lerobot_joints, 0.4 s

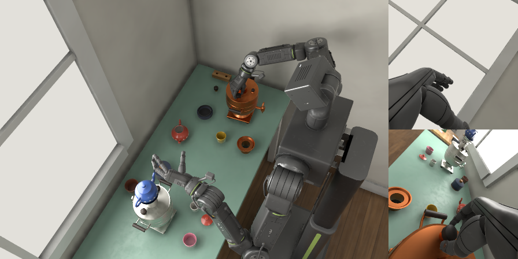R joints 33 67 -54 88 105 -50 -64, 461 -333 232, -1 0 -100, 44 90 0, 18, tips 12 17 105, 13 58 106, 5 38 58, -8 35 52, -18 33 46. L joints 0 29 28 144 46 -46 81, 453 277 640, 68 -73 2, -70 -65 -30, 81, tips 13 10 103, 18 -89 104, 3 -90 105, -11 -90 102, -24 -88 86. Torso joints 923. Base. Camera 15 737 1748, 31 -44 -84, -89 -45 -9
{"right_j1.pos": 32.7, "right_j2.pos": 66.8, "right_j3.pos": -54.1, "right_j4.pos": 88.3, "right_j5.pos": 105.1, "right_j6.pos": -49.6, "right_j7.pos": -63.5, "right_grip.pos": 22, "right_thumb_x.pos": 11.8, "right_thumb_y.pos": 17.5, "right_thumb_z.pos": 104.6, "right_index_x.pos": 13.1, "right_index_y.pos": 58.0, "right_index_z.pos": 105.6, "right_middle_x.pos": 5.1, "right_middle_y.pos": 37.8, "right_middle_z.pos": 57.7, "right_ring_x.pos": -8.3, "right_ring_y.pos": 34.9, "right_ring_z.pos": 52.4, "right_little_x.pos": -18.1, "right_little_y.pos": 33.4, "right_little_z.pos": 46.4, "left_j1.pos": -0.2, "left_j2.pos": 29.5, "left_j3.pos": 28.3, "left_j4.pos": 144.1, "left_j5.pos": 46.0, "left_j6.pos": -46.3, "left_j7.pos": 80.6, "left_grip.pos": 100, "left_thumb_x.pos": 12.6, "left_thumb_y.pos": 10.3, "left_thumb_z.pos": 103.3, "left_index_x.pos": 17.7, "left_index_y.pos": -89.0, "left_index_z.pos": 104.3, "left_middle_x.pos": 3.3, "left_middle_y.pos": -89.5, "left_middle_z.pos": 105.3, "left_ring_x.pos": -10.6, "left_ring_y.pos": -90.1, "left_ring_z.pos": 102.1, "left_little_x.pos": -23.7, "left_little_y.pos": -87.9, "left_little_z.pos": 85.7, "t1.pos": 922.6, "forward.pos": 0.0, "left.pos": 0.0, "turn_left.pos": 0.0}

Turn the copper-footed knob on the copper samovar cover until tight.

{"right_j1.pos": 32.6, "right_j2.pos": 66.8, "right_j3.pos": -54.2, "right_j4.pos": 88.3, "right_j5.pos": 105.0, "right_j6.pos": -49.5, "right_j7.pos": -63.5, "right_grip.pos": 10, "right_thumb_x.pos": -3.6, "right_thumb_y.pos": 25.0, "right_thumb_z.pos": 103.7, "right_index_x.pos": 28.0, "right_index_y.pos": 50.3, "right_index_z.pos": 104.8, "right_middle_x.pos": 5.0, "right_middle_y.pos": 37.8, "right_middle_z.pos": 56.8, "right_ring_x.pos": -8.3, "right_ring_y.pos": 34.9, "right_ring_z.pos": 52.6, "right_little_x.pos": -17.9, "right_little_y.pos": 33.4, "right_little_z.pos": 46.4, "left_j1.pos": -0.2, "left_j2.pos": 29.5, "left_j3.pos": 28.2, "left_j4.pos": 144.1, "left_j5.pos": 46.0, "left_j6.pos": -46.3, "left_j7.pos": 80.6, "left_grip.pos": 100, "left_thumb_x.pos": 12.6, "left_thumb_y.pos": 10.3, "left_thumb_z.pos": 103.3, "left_index_x.pos": 17.8, "left_index_y.pos": -89.0, "left_index_z.pos": 104.3, "left_middle_x.pos": 3.3, "left_middle_y.pos": -89.5, "left_middle_z.pos": 105.3, "left_ring_x.pos": -10.6, "left_ring_y.pos": -90.1, "left_ring_z.pos": 102.1, "left_little_x.pos": -23.7, "left_little_y.pos": -87.9, "left_little_z.pos": 85.7, "t1.pos": 922.5, "forward.pos": 0.0, "left.pos": 0.0, "turn_left.pos": 0.0}
